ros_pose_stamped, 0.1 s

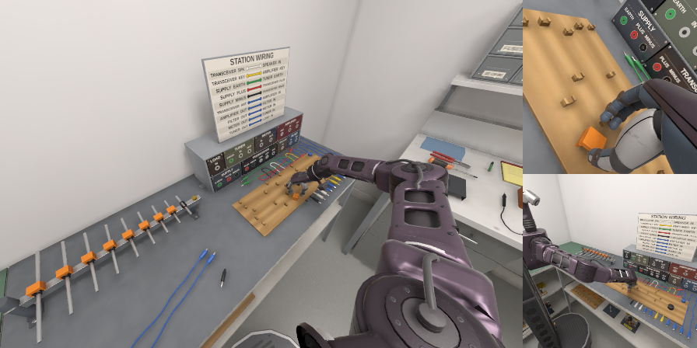R 495 -408 897, 0 0 -100, 78 63 0, 31, tips 13 18 105, 20 61 106, 6 61 106, -8 34 56, -17 33 50. Base. Head -28 42. Camera 124 -43 1454, 65 -35 -67, -47 -88 0
pose: {position: {x: 0.4946, y: -0.4078, z: 0.8970}, orientation: {x: -0.431, y: -0.902, z: 0.001, w: 0.001}}
gripper: {position: 0.0308}
thumb: {thumb_x: 0.0128, thumb_y: 0.0177, thumb_z: 0.1046}
index: {index_x: 0.0202, index_y: 0.0614, index_z: 0.1056}
middle: {middle_x: 0.0057, middle_y: 0.0609, middle_z: 0.1056}
ring: {ring_x: -0.0080, ring_y: 0.0337, ring_z: 0.0558}
little: {little_x: -0.0175, little_y: 0.0328, little_z: 0.0497}
base: {forward: 0.0000, left: 0.0000, turn_left: 0.000}
head: {pan: -0.490, tilt: 0.734}

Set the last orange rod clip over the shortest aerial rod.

pose: {position: {x: 0.4948, y: -0.4076, z: 0.8852}, orientation: {x: -0.430, y: -0.903, z: 0.001, w: 0.001}}
gripper: {position: 0.0310}
thumb: {thumb_x: 0.0128, thumb_y: 0.0179, thumb_z: 0.1048}
index: {index_x: 0.0202, index_y: 0.0615, index_z: 0.1056}
middle: {middle_x: 0.0055, middle_y: 0.0604, middle_z: 0.1055}
little: {little_x: -0.0178, little_y: 0.0328, little_z: 0.0492}
base: {forward: 0.0002, left: -0.0002, turn_left: 0.000}
head: {pan: -0.487, tilt: 0.734}
